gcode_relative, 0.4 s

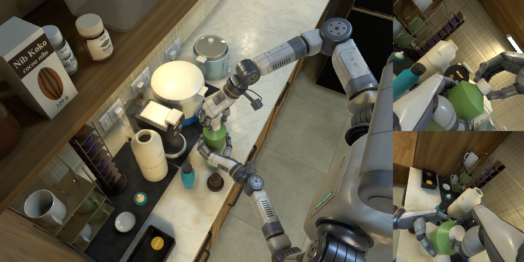R 466 -121 268, -1 -1 -100, 63 78 -1, 27, tips 15 26 124, 22 68 126, 4 68 125, -13 61 121, -27 63 109. L 465 -117 193, 58 -81 1, -81 -58 -2, 76, tips 15 -2 124, 21 -92 126, 4 -93 125, -13 -92 122, -28 -90 109. Camera 237 386 1087, 28 -46 -84, -87 -49 -2

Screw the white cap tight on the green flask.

T1 G91 G1 X0.3 Y1.1 Z-0.8 A-0.4 B-0.1 C-26.4 S12.4
T1 M100 (thumb) 0.7 3.4 -2.5
T1 M100 (index) -0.2 -1.9 -1.2
T1 M100 (middle) 0.0 -2.1 -0.3
T2 G91 G1 X0.0 Y0.0 Z0.0 A0.0 B0.0 C0.0 S61.0
